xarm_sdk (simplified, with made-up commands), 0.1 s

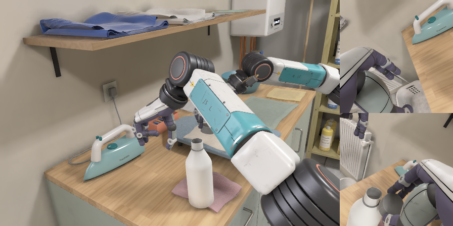R 509 342 1104, -12 32 -94, 70 70 15, 30, tips 13 20 122, 26 64 123, 5 66 124, -8 28 65, -17 31 56. L 464 531 1125, 0 0 -100, -82 -58 0, 56, tips 15 -12 122, 24 -83 123, 6 -84 123, -8 -32 78, -18 -32 71. Camera -94 780 1459, 82 -43 -39, -48 -87 -5
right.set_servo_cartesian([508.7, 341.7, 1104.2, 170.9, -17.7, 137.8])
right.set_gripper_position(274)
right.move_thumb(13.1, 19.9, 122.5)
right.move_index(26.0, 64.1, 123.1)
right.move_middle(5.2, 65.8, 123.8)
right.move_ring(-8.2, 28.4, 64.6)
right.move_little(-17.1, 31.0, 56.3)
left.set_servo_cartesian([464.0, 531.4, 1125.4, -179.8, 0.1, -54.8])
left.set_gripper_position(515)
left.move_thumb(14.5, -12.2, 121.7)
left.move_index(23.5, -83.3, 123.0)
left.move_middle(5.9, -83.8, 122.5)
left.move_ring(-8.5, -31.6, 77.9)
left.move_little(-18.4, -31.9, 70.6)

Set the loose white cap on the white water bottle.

right.set_servo_cartesian([507.7, 344.7, 1104.6, 170.4, -17.9, 137.9])
right.set_gripper_position(139)
right.move_thumb(18.7, 57.0, 108.8)
right.move_index(21.4, 45.9, 117.8)
right.move_middle(5.1, 46.3, 115.5)
right.move_ring(-8.3, 28.5, 63.1)
right.move_little(-16.2, 30.2, 57.4)
left.set_servo_cartesian([464.0, 531.1, 1125.4, -179.8, 0.1, -54.8])
left.set_gripper_position(516)
left.move_thumb(15.1, -11.9, 122.5)
left.move_index(23.6, -83.9, 123.2)
left.move_middle(6.0, -84.0, 122.6)
left.move_ring(-8.8, -31.0, 76.6)
left.move_little(-18.1, -32.2, 70.5)
